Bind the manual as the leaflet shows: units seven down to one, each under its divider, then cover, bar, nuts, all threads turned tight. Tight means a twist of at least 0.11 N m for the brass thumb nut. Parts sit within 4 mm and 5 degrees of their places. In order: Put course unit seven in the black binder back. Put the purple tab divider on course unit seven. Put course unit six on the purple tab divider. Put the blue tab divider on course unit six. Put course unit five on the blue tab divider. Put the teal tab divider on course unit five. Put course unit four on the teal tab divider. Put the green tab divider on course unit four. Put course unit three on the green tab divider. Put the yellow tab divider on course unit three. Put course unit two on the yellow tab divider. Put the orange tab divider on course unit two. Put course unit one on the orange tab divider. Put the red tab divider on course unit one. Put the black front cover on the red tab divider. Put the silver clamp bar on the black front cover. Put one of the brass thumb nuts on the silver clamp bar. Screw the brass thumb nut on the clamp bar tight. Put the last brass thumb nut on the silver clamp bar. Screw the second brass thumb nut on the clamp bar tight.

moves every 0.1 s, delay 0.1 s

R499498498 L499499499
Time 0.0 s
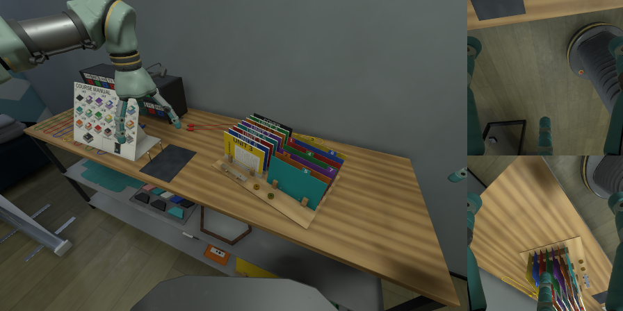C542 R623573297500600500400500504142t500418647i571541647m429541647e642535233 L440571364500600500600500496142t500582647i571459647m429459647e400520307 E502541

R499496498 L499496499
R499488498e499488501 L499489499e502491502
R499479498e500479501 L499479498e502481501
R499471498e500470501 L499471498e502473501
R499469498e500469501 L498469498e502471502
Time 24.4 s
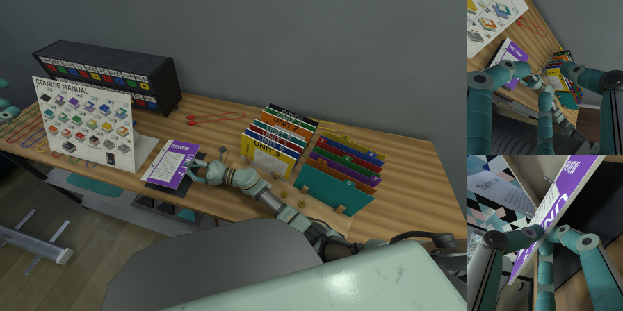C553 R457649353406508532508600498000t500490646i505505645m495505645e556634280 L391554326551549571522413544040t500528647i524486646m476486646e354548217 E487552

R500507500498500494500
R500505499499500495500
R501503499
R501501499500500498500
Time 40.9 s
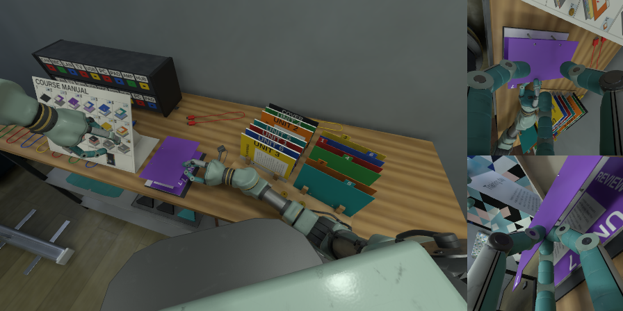C553 R456644350405505530504600498000t500493646i506504646m496504646e562632283 L408603343526589538455477586040t500528647i524486646m476486646e361556258 E487552

R501500497
hold
R502500498
R503500500
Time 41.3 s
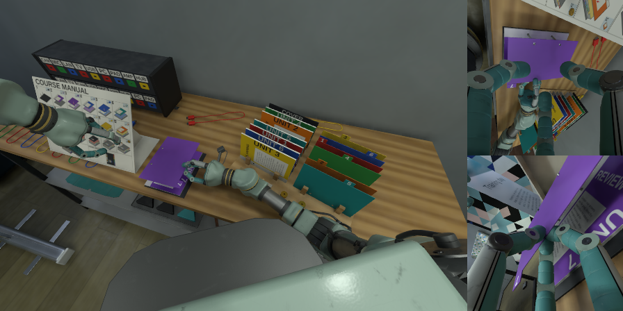C553 R456645349405505530504600498000t500493646i506504646m496504646e562633282 L408603343526589538455477586040t500528647i524486646m476486646e361556258 E487552

R503503500
R501504500
R500504500
hold
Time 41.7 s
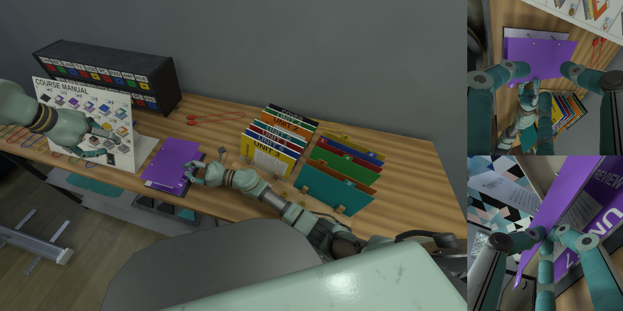C553 R456646350405505530505600498000t500493646i506504646m496504646e562633282 L408603343526589538455477586040t500528647i524486646m476486646e361556258 E487552

hold
hold
R501498499
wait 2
R501500499500500499500
R501502499499500497500
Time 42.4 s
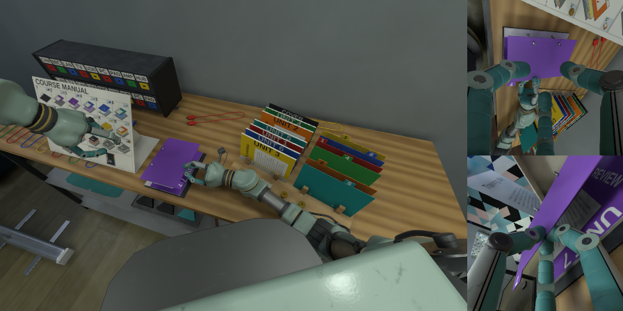C553 R456646350405505530505600498000t500493646i506504646m496504646e561633282 L408603343526589538455477586040t500528647i524486646m476486646e361556258 E487552

R500504499499500495500
R500505500499500494500
R500507500499500493500
R500507500498500492500
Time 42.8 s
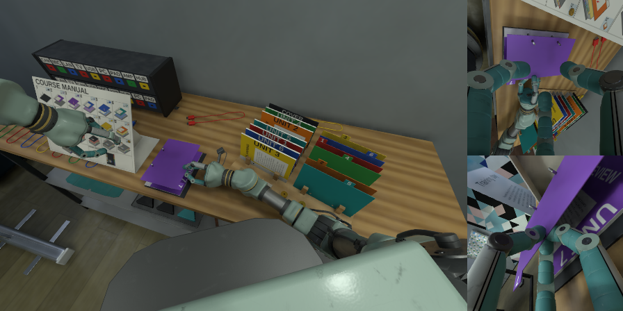C553 R456648350405510530510599497000t500493646i506504646m496504646e563632284 L408603343526589538455477586040t500528647i524486646m476486646e361556258 E487552

R500506500498500492500
R500506499498500493500
R501504499499500495500
R501502499
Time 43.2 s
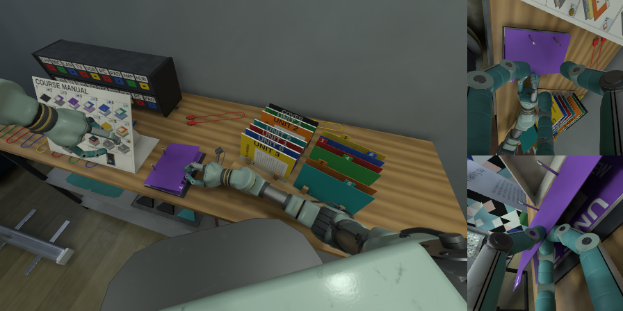C553 R455651350406519530518598494000t500493646i506504646m496504646e566629289 L408603343526589538455477586040t500528647i524486646m476486646e361556258 E487552

hold
hold
hold
Rt500524484i472483475m528482475
R502498499t500509495i489494493m511493493
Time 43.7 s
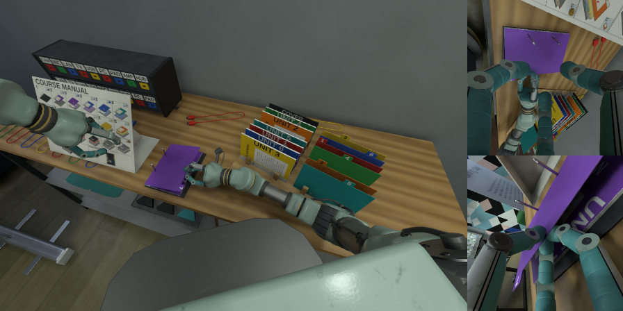C553 R456652350407521530520598494000t500493646i506504646m496504646e566628291 L408603343526589538455477586040t500528647i524486646m476486646e361556258 E487552

R503498498t500499500i501500500m499500500
Rt500498500i502501500m498501500
R504498498t500497499i502501499m498501499
R505497498t500497499i503501499m497502499
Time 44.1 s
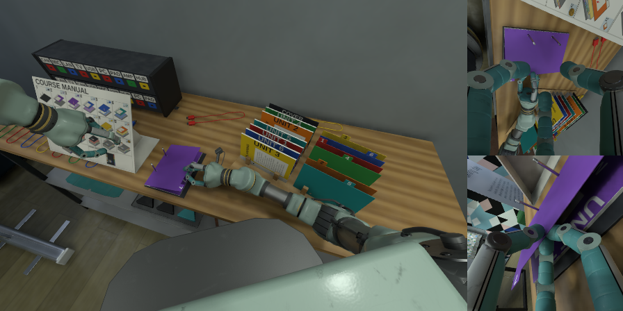C553 R456652350407521530520598494002t500490647i508505647m494505647e567628290 L408603343526589538454477586040t500528647i524486646m476486646e361556258 E487552

R510496496t500489499i508504500m490505500
R515494494t500491501i508504501m490504501
R520490492
R522484493
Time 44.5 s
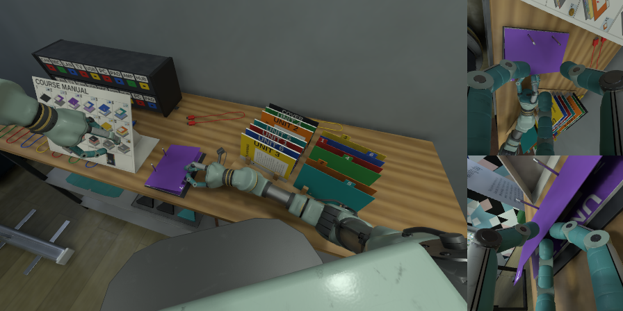C553 R458651349407520530520598494018t500482646i514509646m487509646e569628290 L408603343526589538455477586040t500528647i524486646m476486646e361556258 E487552

R517474497500500500500i502500500
R510465503499500500500e514490509
R498457515498502500500
R488452526497503501500
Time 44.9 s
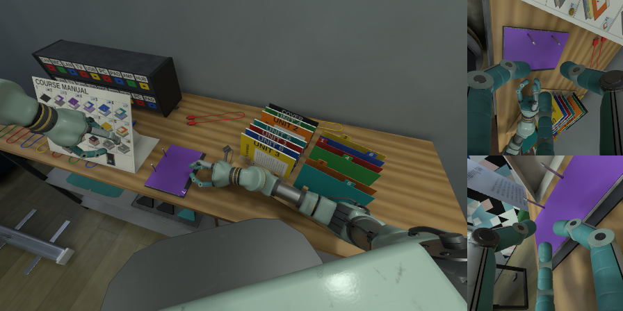C553 R463645348407521530520598494023t500480647i517510647m483510647e576625291 L408603343526589538455476586040t500528647i524486646m476486646e361556258 E487552

R478449537496504501500
R473446544495505501500
R470443546495506500500
R470440545496507500500
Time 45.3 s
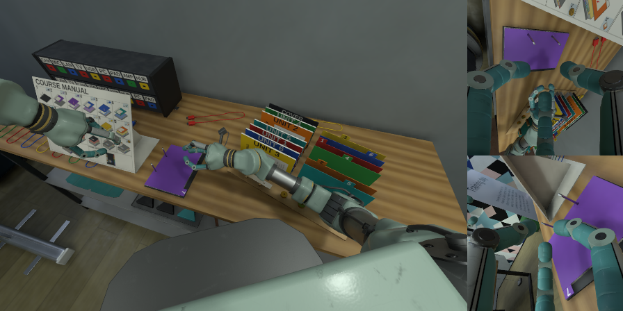C553 R458630358408521532519598489024t500480647i517510647m483510647e570622298 L408603343526589538455477586040t500528647i524486646m476486646e361556258 E487552

R470437542497507499500
R471434538498506498500
R473432533500506495500
R475429528503505492500
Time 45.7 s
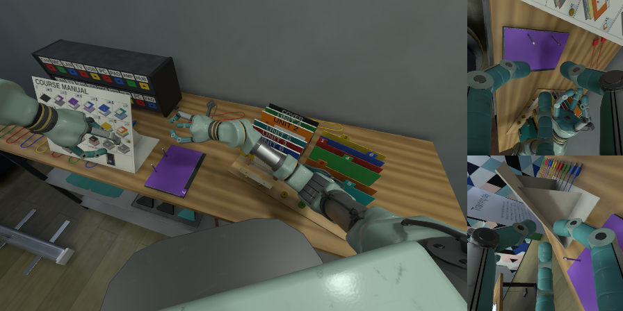C553 R449612372410524538519597484024t500480647i517510647m483510647e556615309 L408603343526589538455477586040t500528647i524486646m476486646e361556258 E487552

R478430521507503488500
R482432514511501484500
R490442507515498479500
R497453501518496476500
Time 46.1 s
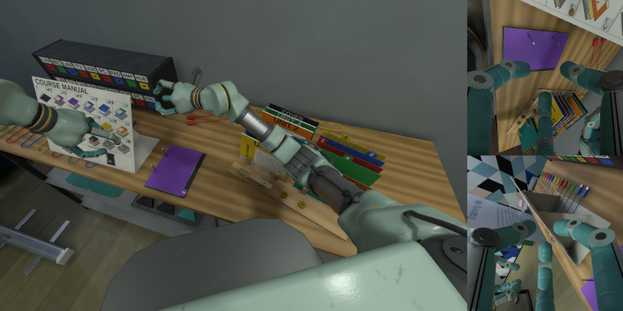C553 R442593380414530542527596487024t500480647i517510647m483510647e546600322 L408603343526589538454477586040t500528647i524486646m476486646e361556258 E487552

R506468497519493474500
R513481494518492473500
R521493493517491472500
R526501493516490471500
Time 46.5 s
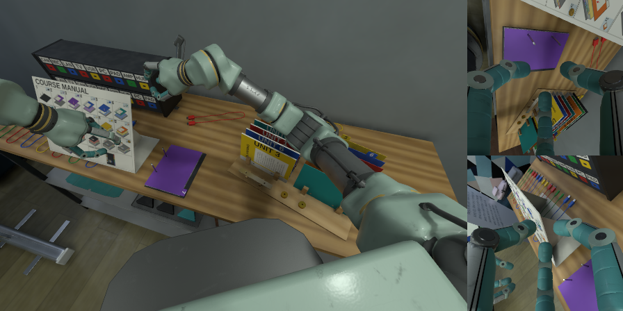C553 R441579381423545545554584509024t500480647i517510647m483510647e547581331 L408603343526589538455477586040t500528647i524486646m476486646e361556258 E487552

R532508494515489470500
R536512494513488470500
R541516493511488470500
R546518493510488470500
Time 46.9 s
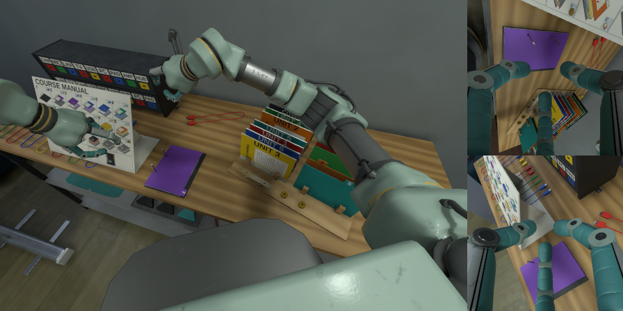C553 R450581379435560546575560529024t500480647i517510647m483510647e553568335 L408603343526589538455477586040t500528647i524486646m476486646e361556257 E487552

R552521493508487469500
R557523492505486469500
R562525492503486469500
R565525491502486469500
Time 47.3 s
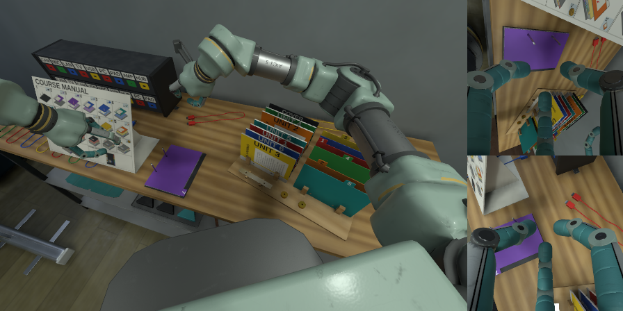C553 R465588377451575545585529544024t500480647i517510647m483510647e562558336 L408603343526589538455477586040t500528647i524486646m476486646e361556257 E487552

R567525489500486469500
R569524487498486470500
R570522483495487472500e529482493
R572521480493487474500e532484491
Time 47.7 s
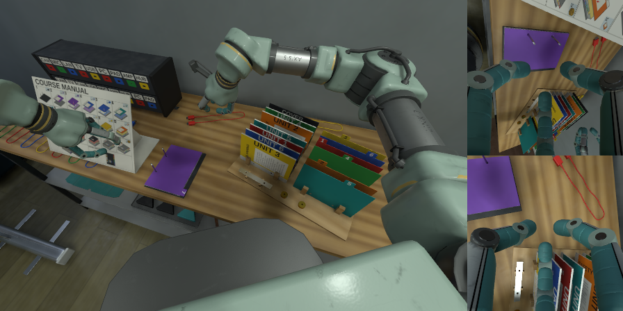C553 R486597374472587540582500558024t500480647i517510647m483510647e572550335 L408603343526589538455477586040t500528647i524486646m476486646e361556257 E487552

R573519477491488475500e532488490
R574518476489488476500e531486489
R571517477489489477500
R566516478489489479500
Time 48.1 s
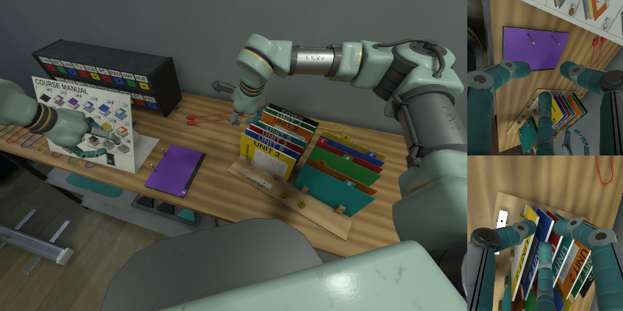C553 R507603368490594531572485568024t500480647i517510647m483510647e582545332 L408603343526589538455477586040t500528647i524486646m476486646e361556257 E487552

R553513482491491483500
R539509486493494487500
R523504492
R511502495498498496500
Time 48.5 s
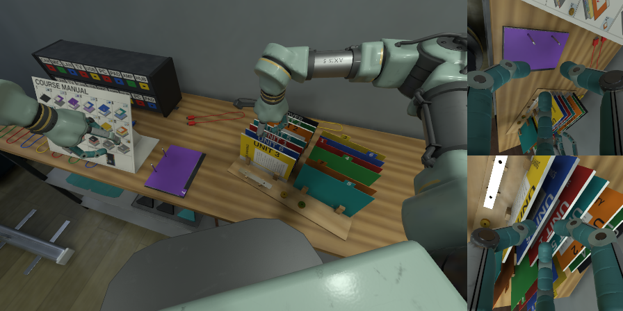C553 R528609361510598520558478578024t500480647i517510647m483510647e589541329 L408603343526589538455477586040t500528647i524486646m476486646e361556258 E487552

R504500498
hold
hold
hold
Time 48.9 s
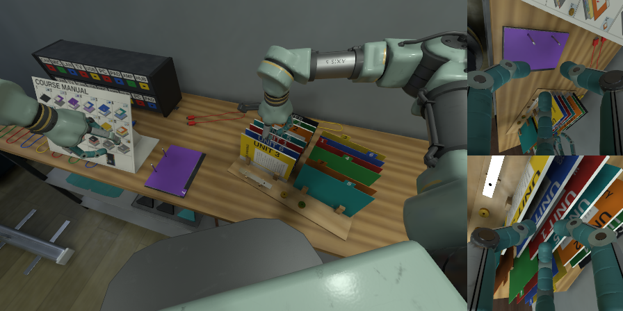C553 R531610360513597518556478580024t500480647i517510647m483510647e590541328 L408603343526589538455477586040t500528647i524486646m476486646e361556258 E487552

hold
R502501501498500502500
R503505503494500505500
R506512505490500508500
R507518507487500510500
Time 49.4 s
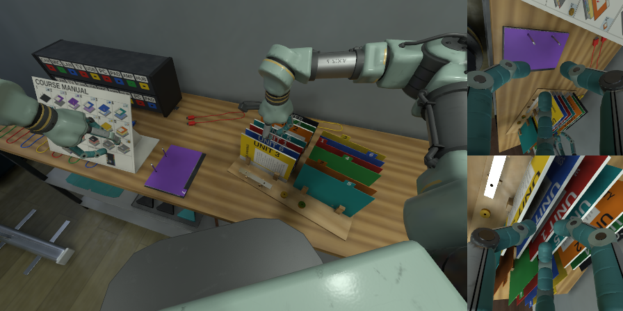C553 R532611361511598515557482580024t500480647i517510647m483510647e591541328 L408603343526589538455477586040t500528647i524486646m476486646e361556258 E487552

R507521507487500509500
R505522506490500508500
R503521503494500505500
R501519500
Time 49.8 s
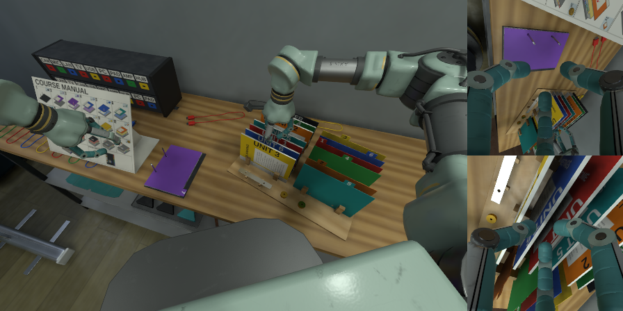C553 R533617362501600501558498582024t500480647i517510647m483510647e593547327 L408603343526589538455477586040t500528647i524486646m476486646e361556257 E487552

R501515499
R500510499
hold
R500502499
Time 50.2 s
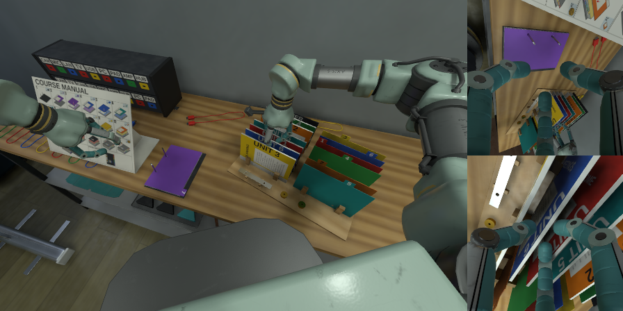C553 R533622363500600500558500582024t500480647i517510647m483510647e593551327 L408603343526589538455477586040t500528647i524486646m476486646e361556257 E487552

hold
hold
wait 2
Rt500505500i496498500m504498500
Rt500506500i495498500m505497500
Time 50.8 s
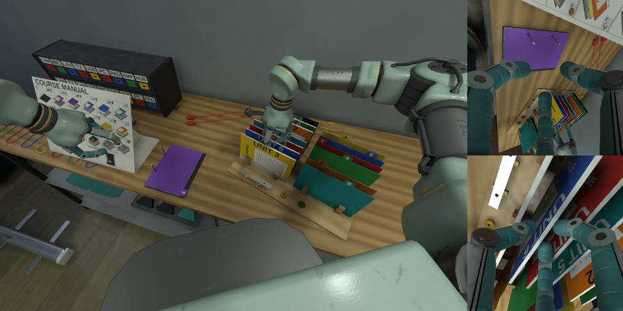C553 R533623363500600500558500582024t500480647i517510647m483510647e593551327 L408603343526589538455477586040t500528647i524486646m476486646e361556257 E487552

Rt500506500i495497500
Rt500506500i495497500m505497500
Rt500506500i495497500m505497500
Rt500506500i495497500m505497500
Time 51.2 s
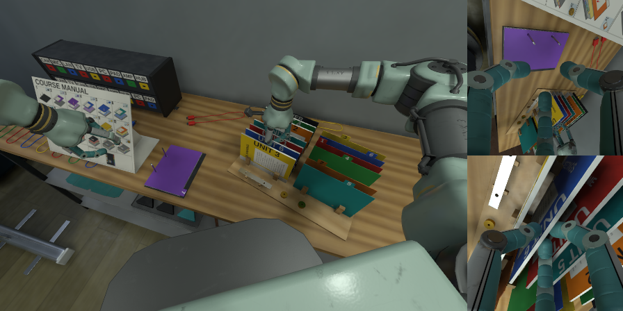C553 R533623363500600500558500582010t500487647i512507647m489507647e593551327 L408603343526589538455477586040t500528647i524486646m476486646e361556257 E487552

Rt500501499i494497499m501499499
Rt500513492i485491490m515491490
Rt500525484i473483477m527483477
Rt500533476i468479466m534479466
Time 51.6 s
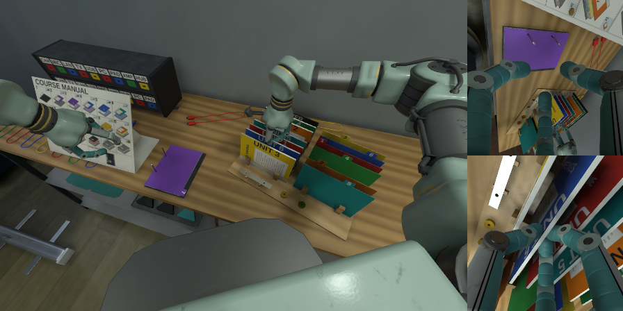C553 R533623363500600500558500582002t500489647i506505646m493506645e593551327 L408603343526589538455477586040t500528647i524486646m476486646e361556257 E487552

Ri470479468
Ri470479469
Rt500530478i469480468
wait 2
R501495499 L497492497502500499500
R501490499 L492483494504499498500
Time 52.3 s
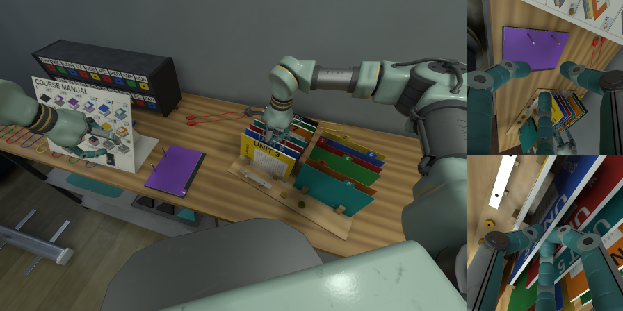C553 R533623363500600500558500582000t500491646i505505645m495505644e593551327 L408603343526589538455477586040t500528647i524486646m476486646e361556257 E487552

R501481499 L483468489509497495500
R500473498 L476455484513496493500
R500462498 L469444480517495491500
R500453498 L466438478519495491500
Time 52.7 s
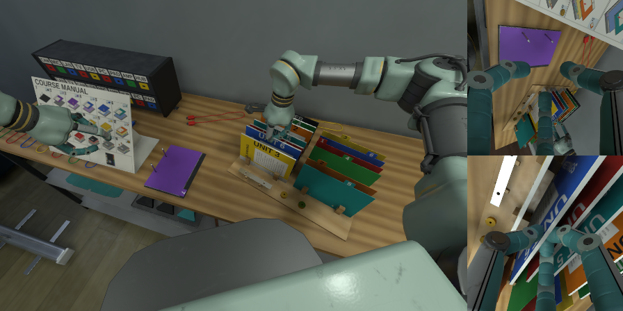C553 R533619362499600500558500582000t500491646i505505645m495505644e593549326 L404595340528585545451472583040t500528647i524486646m476486646e358554250 E487552

R501443499 L463435477520495490500
R501436499 L463434477520495490500
R500432499 L465436478519495490500
R496432498500500501500 L468441480518495491500
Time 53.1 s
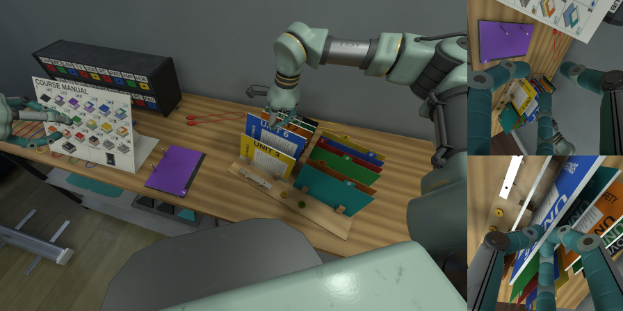C553 R533603363500600500558500582000t500491646i505505645m495505644e594540326 L393575335534570563444461573040t500528647i524486646m476486646e354551232 E487552

R486439495501500502500 L474452484514496493500
R474448491502501504500 L481464488511497495500
R458463486504501507500 L489478493
R445475481505502509500 L496489496503499498500
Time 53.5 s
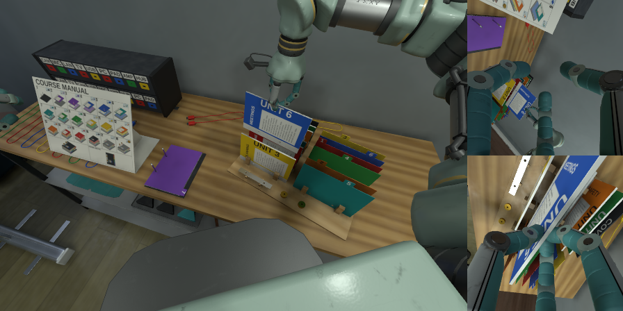C553 R529583362498600501558500582000t500491646i505505645m495505644e592529326 L383559330536555575437455563040t500528647i524486646m476486646e354549219 E487552

R436485476504502512500 L499495498
R431489473504502514500e470512515
R431490469502501516500e470517515
R432491466500500518500
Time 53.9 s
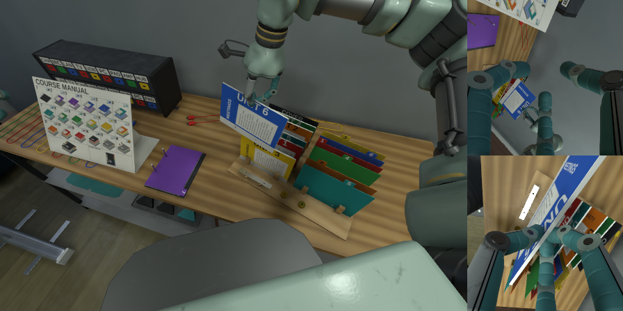C553 R510577356487599506559503580000t500491646i505505645m495505644e584528329 L382556329536553577435455561040t500528647i524486646m476486646e354548217 E487552

R433491464498500519500
R434491463495499521500
R435491462493499523500
R437491462490498525500
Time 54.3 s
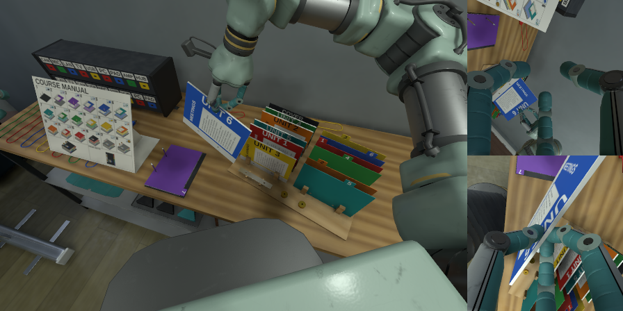C553 R487574345468595506558515580000t500491646i505505645m495505644e575534333 L382556329536553577435455561040t500528647i524486646m476486646e354548217 E487552

R440491464488498527500
R443491468485497528500
R448492474483498529500
R454493480482499529500
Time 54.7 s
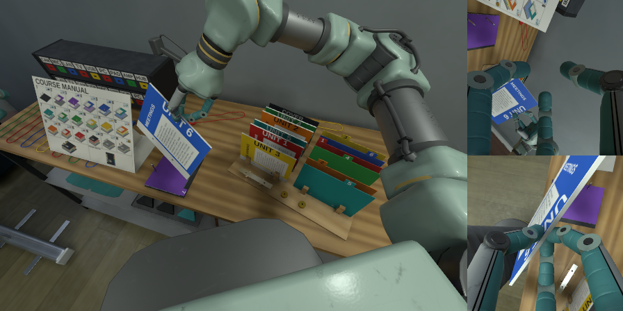C553 R467571334443582494549539578000t500491646i505505645m495505644e567546336 L382556329536553577435455561040t500528647i524486646m476486646e354548217 E487552

R461496489482501529500
R467500496482503529500
R474505505481505528500
R480511512481508527500e493577478
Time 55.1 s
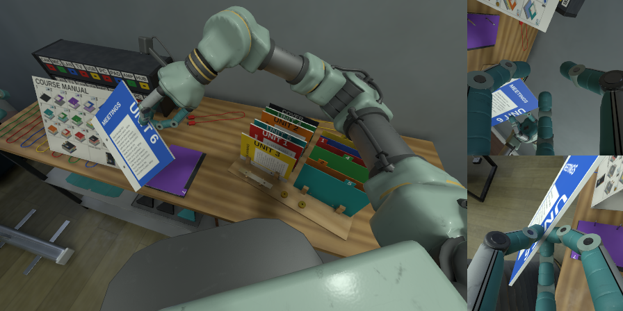C553 R452569329421558480532566568000t500491646i505505645m495505644e562565336 L382556329536553577435455561040t500528647i524486646m476486646e354548217 E487552

R487520520480510526500e497578472
R493529525481513524500e499578465
R500541530481516522500e503575459
R505550532481518520500
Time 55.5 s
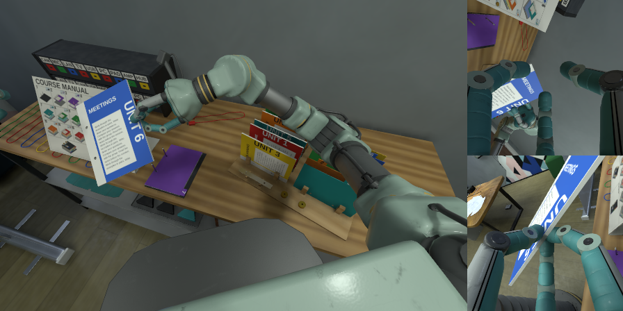C553 R445574334407529479516586549000t500491646i505505645m495505644e561589328 L382556329536553577435455561040t500528647i524486646m476486646e354548217 E487552

R511559531481520517500
R515564526482520514500
R519568520484520510500
R522570514486519506500
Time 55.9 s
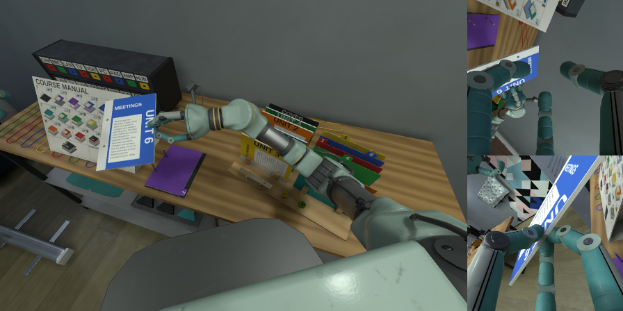C553 R447591345400507495505596528000t500491646i505505645m495505644e563611313 L382556329536553577435455561040t500528647i524486646m476486646e354548217 E487552

R524572510486518504500
R525572507487518503500
R524570506488517502500
R522566505489515502500
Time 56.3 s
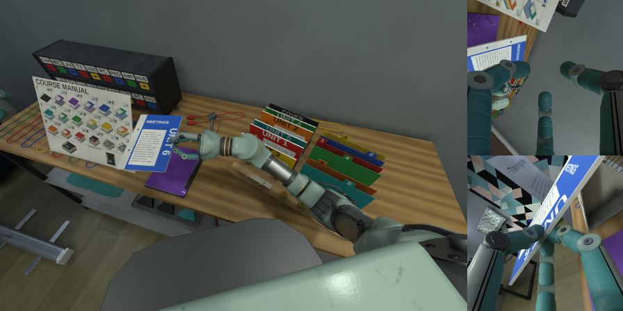C553 R453611350401502513504599514000t500491646i505505645m495505644e566624297 L382556329536553577435455561040t500528647i524486646m476486646e354548218 E487552

R518556504491512501500
R513545502494508501500
R507531500
R504519500
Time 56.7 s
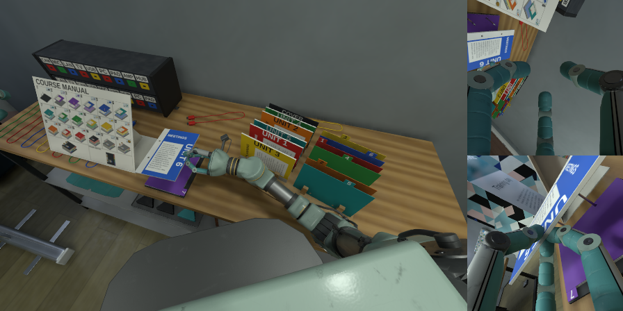C553 R460634352404503529503600501000t500491646i505506645m495505644e565632284 L382556329536553577435455561040t500528647i524486646m476486646e354548218 E487552

R502509499
hold
hold
hold
